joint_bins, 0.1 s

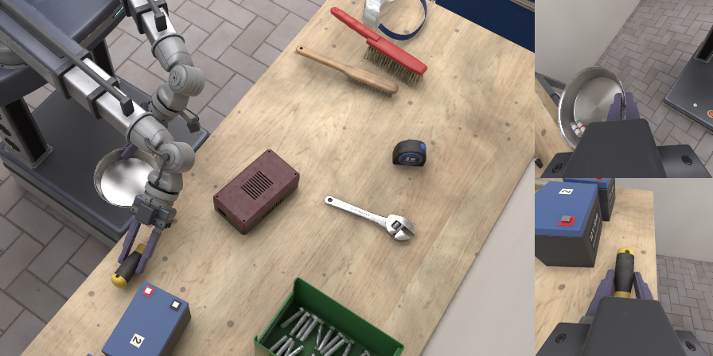R joints 8 71 80 -53 -79 83, 616 -434 34, 8 -80 -60, -100 -9 -2, 32. L joints -29 47 67 43 -89 -116, 422 -225 2, -32 -60 -73, -64 71 -30, 6. Torso joints 587. Camera 1093 -711 1329, -25 41 -88, 83 56 3

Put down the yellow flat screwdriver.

129 129 129 132 127 125 1 128 128 128 128 128 128 0 128
